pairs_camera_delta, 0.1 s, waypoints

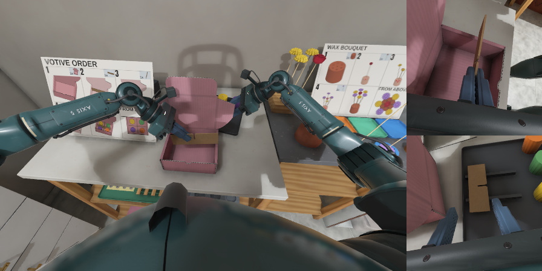R 100 -101 627, -69 32 65, 20 -77 60, 57. L -54 4 518, 70 53 48, -3 70 -72, 2. Base. Head -9 49. Camera 509, 0 -65 -76

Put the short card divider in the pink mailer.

R: position x=-16 y=-4 z=+11 rotation rx=-2.8 ry=+3.5 rz=+4.0 | L: position x=-12 y=-3 z=+8 rotation rx=+4.3 ry=+0.3 rz=+4.1 grip=-2 | base forward=+0 left=+0 turn_left=+0.0 | head pan=+0.2 tilt=-0.1
